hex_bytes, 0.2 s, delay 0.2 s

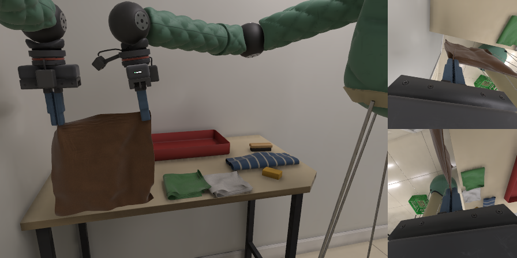R -118 149 640, 11 99 3, -21 0 98, 2. L -309 150 597, 1 100 0, 98 -1 21, 3. Base. Camera 417, 0 28 96, 100 0 0

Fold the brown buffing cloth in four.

82680892A7FC7F6800F2E80980992B800800800F3E800800800
